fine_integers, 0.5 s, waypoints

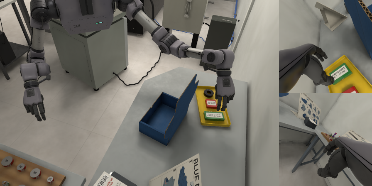R 449 -319 883, 33 1 -94, 94 1 33, 54, tips 15 12 124, 24 81 125, 5 81 125, -11 40 66, -27 37 59. L 667 513 919, 7 8 -99, -93 38 -3, 62, tips 16 -8 124, 24 -85 125, 5 -85 125, -11 -40 66, -27 -37 59. Base. Camera 1211 -84 1695, -67 23 -71, 31 95 1
44866,-31878,88323,20296,20543,3642,5398,1493,1202,12425,2358,8086,12498,500,8115,12514,-1129,3987,6604,-2701,3742,5924,66742,51317,91880,-16967,25188,451,6223,1550,-814,12445,2400,-8547,12532,500,-8527,12521,-1131,-4016,6596,-2700,-3737,5934,0,0,0

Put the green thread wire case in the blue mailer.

44827,-31843,88297,20304,20550,3639,5381,1487,1226,12424,2355,8103,12500,500,8119,12498,-1116,3952,6620,-2705,3737,5915,66529,51745,81995,-17076,25133,451,6230,1539,-754,12457,2444,-8505,12511,500,-8510,12519,-1118,-4017,6586,-2672,-3740,5994,-4,26,-3
